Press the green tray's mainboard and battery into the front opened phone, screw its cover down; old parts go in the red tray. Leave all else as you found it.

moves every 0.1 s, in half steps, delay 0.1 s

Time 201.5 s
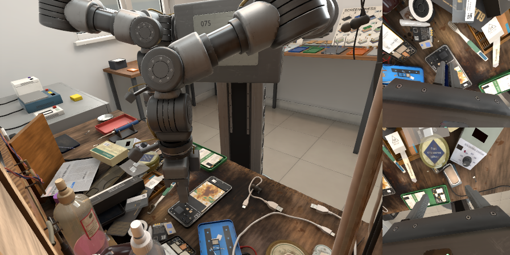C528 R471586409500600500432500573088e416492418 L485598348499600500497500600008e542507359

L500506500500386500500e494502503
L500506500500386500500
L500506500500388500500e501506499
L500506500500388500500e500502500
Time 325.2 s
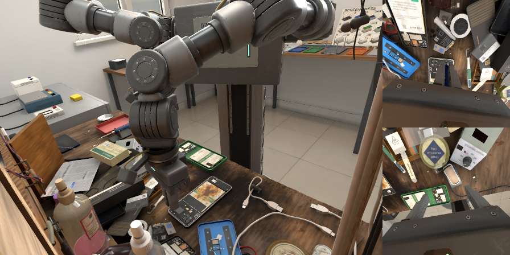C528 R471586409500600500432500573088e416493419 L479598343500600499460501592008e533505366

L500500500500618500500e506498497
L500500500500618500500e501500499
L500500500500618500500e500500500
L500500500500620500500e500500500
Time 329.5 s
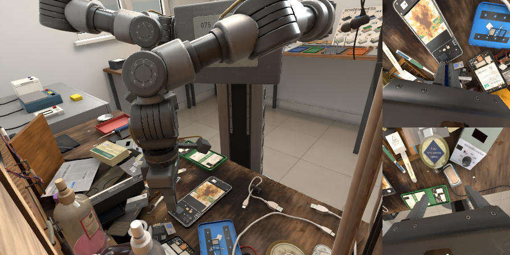C528 R471586409500600500432500573088e416492419 L479598343500600500505500400008e534512365

L501506501500374500500e503506497
L501508501500382500500e504506498
L503508500501424499500e500504500
L501506501501468499500e497504503
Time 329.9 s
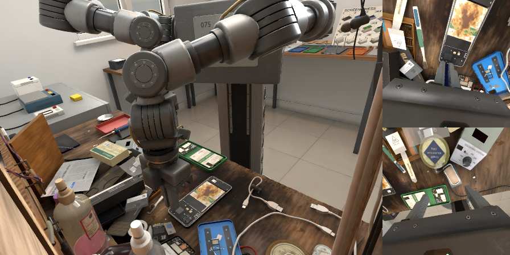C528 R471586409500600500432500573088e416493419 L479598343500600500579500439008e534512365

hold
hold
L500502500
L501498499500508500500
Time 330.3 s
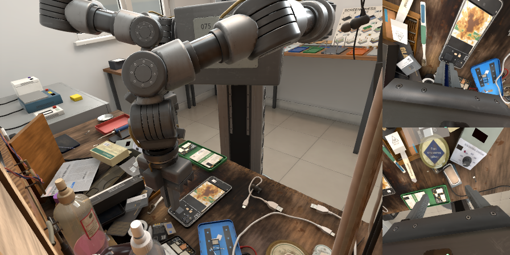C528 R471586409500600500432500573088e416493419 L479598343500600500581500442008e534512365

L500498500500546500500
L500498500500588500500
L500498500500612500500
L500498500500618500500
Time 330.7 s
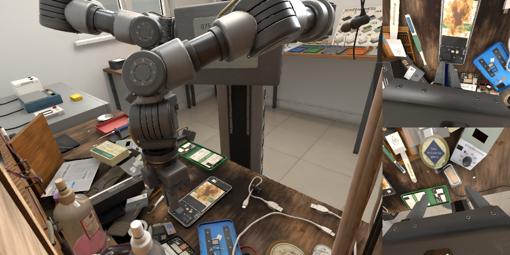C528 R471586409500600500432500573088e416493419 L479598343500600500551500414008e533510366

L500500500500618500500
L501500501500618500500e501484501
L501500501500620500500e500494500
L500498500500618500500e501500499
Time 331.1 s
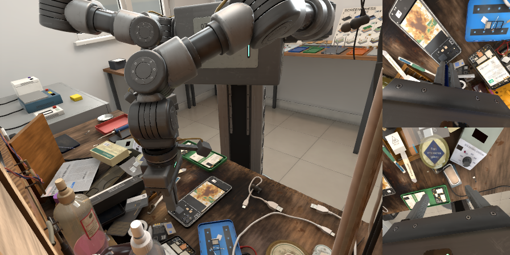C528 R471586409500600500432500573088e416493419 L479598343501600500470500405008e533506367

L500500500500618500500
L500500500500618500500e500500500
L500498500500618500500e503504497
L500500500500618500500e503504497
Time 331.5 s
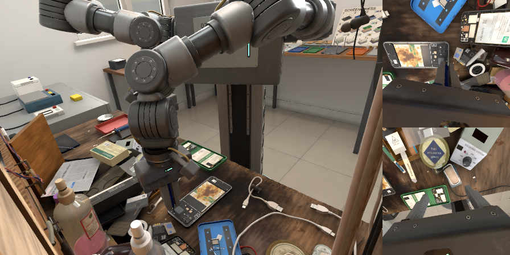C528 R471586409500600500432500573088e416493419 L479598343501600500409501459008e533505367

L501500499500620500500e500498500
L500500500500620500500e500498500
L500500500500618500500e504496498
L500500500500618500500e504496498
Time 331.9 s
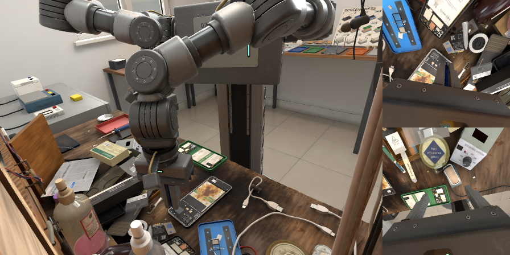C528 R471586409500600500432500573088e416492419 L479598343500600499409501541008e533505366

L500498500500618500500e504496498
L500498500500618500500e501498499
L501500501500618500500e501500499
L500500500500618500500e501500499
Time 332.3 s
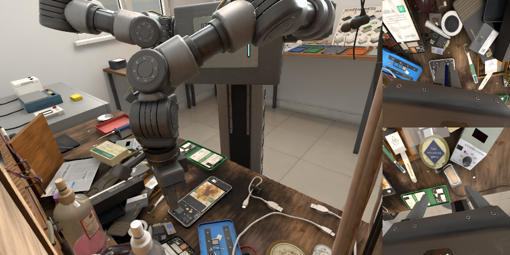C528 R471586409500600500432500573088e416492419 L479598343500600499481501598008e534505366

L500500500500618500500e501502499
L500500500500618500500e500500500
L501502501500618500500e503504497
L500500500500610500500
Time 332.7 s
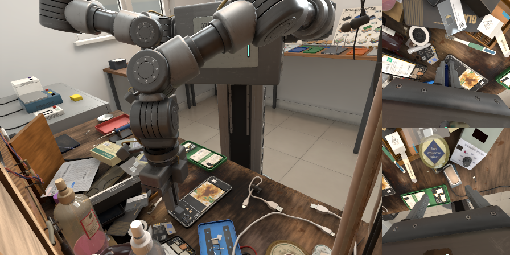C528 R471586409500600500432500573088e416493419 L479598343499600499552501585008e534505366

L500502500501572499500
L500504500
hold
L500504500
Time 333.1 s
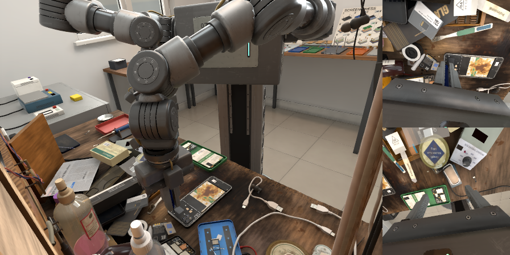C528 R471586409500600500432500573088e416493419 L479598343500600500582500557008e533504367

hold
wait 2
L500504500500492500500
L500506500500484500500
L500506500500478500500
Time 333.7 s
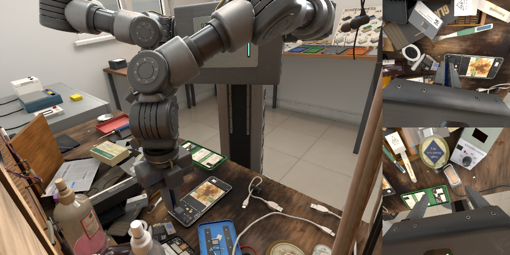C528 R471586409500600500432500573088e416493419 L479598343500600500581500558008e533504367

L500506500500470500500
L500506500500442500500
L500506500500410500500
L500506500500392500500
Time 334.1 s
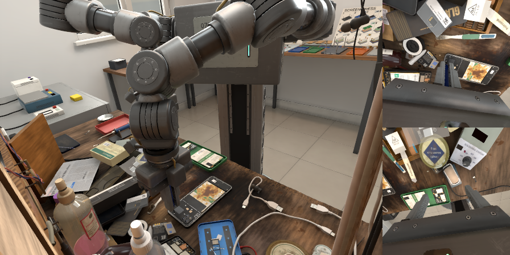C528 R471586409500600500432500573088e416493419 L479598343500600500558500581008e533507366

L500506500500388500500
L500506500500386500500
L500506500500386500500e504520493
L500508500499386501500e504508496
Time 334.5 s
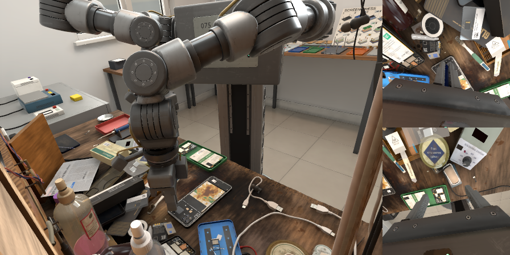C528 R471586409500600500432500573088e416493419 L479598343500600500494500600008e534511365

L500506500500388500500e503500497
L500506500500388500500e500500500
L500506500500388500500
L500506500500388500500e499510499
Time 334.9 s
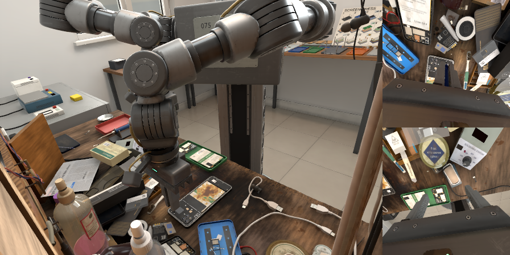C528 R471586409500600500432500573088e416493419 L479598343500600499424500565008e534511365

L500506500500394500500e499498501
L501508499500432500500
L501506499500472500500
hold
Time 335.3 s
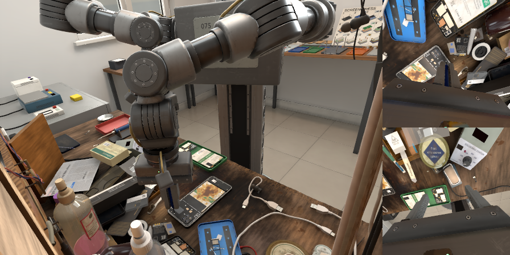C528 R471586409500600500432500573088e416493419 L479598343500600499400500502008e534511365

L501508499501498499500
hold
hold
hold
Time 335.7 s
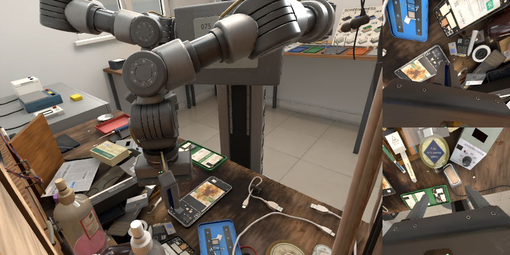C528 R471586409500600500432500573088e416493419 L479598343500600500400500501008e534512365

L500506500500452500500e500504500
L500506500500406500500e501500499
L501506499500384500500
L501506499500380500500e499510499
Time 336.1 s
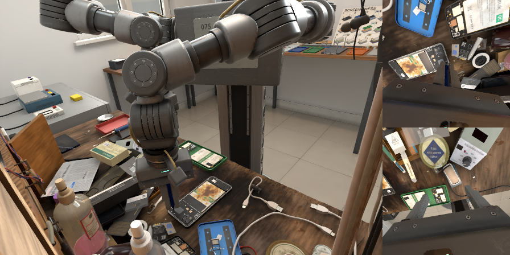C528 R471586409500600500432500573088e416493419 L479598343500600500404500470008e534511365

L501506499500380500500e499500501
L501508499500380500500e499500501
L501506499500380500500e500504500
L501506499501378499500e499506499
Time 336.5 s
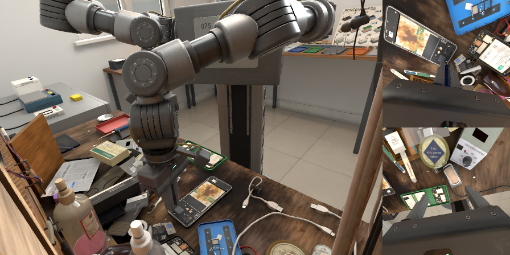C528 R471586409500600500432500573088e416493419 L479598343500600500458500409008e534512365

L501506499501380499500e499506499
L500506500500380500500e501504499
L500506500500378500500e503500497
L500506500500388500500
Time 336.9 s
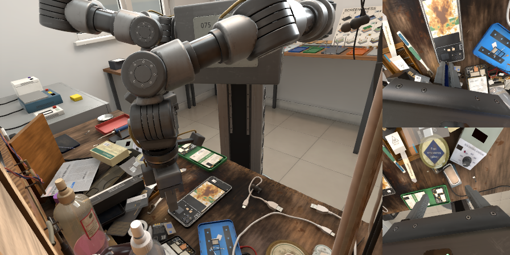C528 R471586409500600500432500573088e416493419 L479598343500600500550500413008e533512365

L500506500500428500500
L501506501500470500500
hold
hold
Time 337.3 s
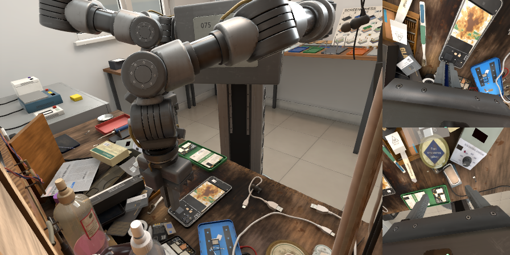C528 R471586409500600500432500573088e416493419 L479598343500600500581500442008e534513365

L500502500
L500498500503508500500
L500498500501546499500
L500498500500588500500e499474504
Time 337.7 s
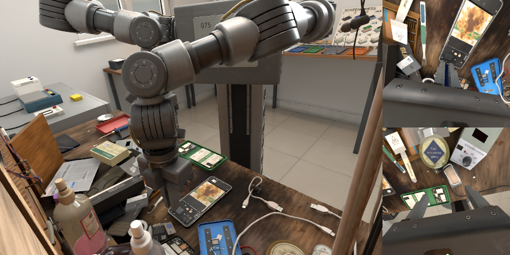C528 R471586409500600500432500573088e416493419 L479598343500600501578500438008e533513365

L500498500500612500500
L503498500500620500500
L500498500500618500500
L500500500500618500500
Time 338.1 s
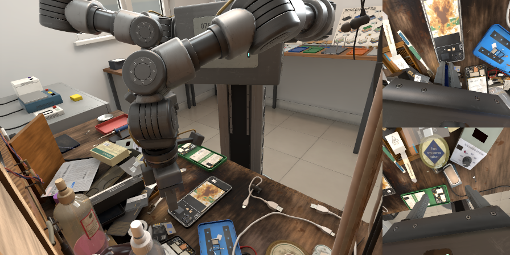C528 R471586409500600500432500573088e416493419 L479598343501600500521500402008e533508366

L500500500500618500500e497492503
L501498501500618500500e503502497
L500500500500618500500
L500502500500618500500e500500500
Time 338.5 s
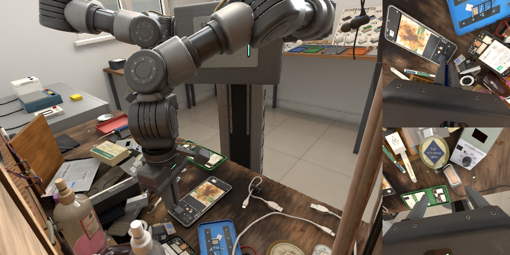C528 R471586409500600500432500573088e416493419 L479598343501600500433500426008e533505367

L500498500500618500500e501500499
L501500501500618500500e504504496
L501500499500618500500
L500500500500620500500e504496498
